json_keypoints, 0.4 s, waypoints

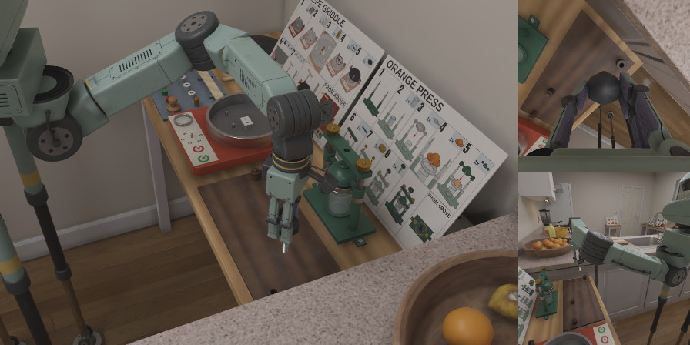R 679 -265 184, 0 0 -100, -54 -84 1, 46. Base. Camera 529 -994 947, 10 75 -65, 99 -12 1
{"arm": {"points": [679.7, -264.9, 303.7, 697.1, -237.6, 183.6, 661.4, -293.1, 183.9]}, "base": [0.0, 0.0, 0.000]}

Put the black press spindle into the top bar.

{"arm": {"points": [741.3, -161.6, 365.9, 744.7, -132.6, 246.0, 737.2, -189.9, 245.8]}, "base": [0.1, 0.0, 0.000]}
